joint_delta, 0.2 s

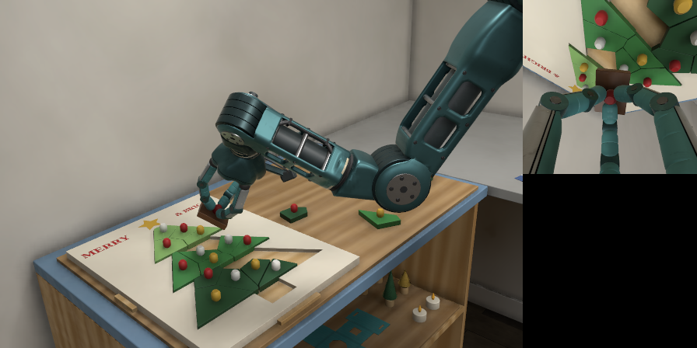R joints -51 24 99 -53 -112 -73, 470 291 133, 47 17 -87, -32 95 1, 10, tips 0 -14 152, 12 7 152, -11 6 152. Torso joints 682. Base. Camera -279 785 566, 72 -58 -39, -64 -76 -6

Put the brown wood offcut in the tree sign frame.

R428476530476500327490t500512493i484491490m516491491 B500500500
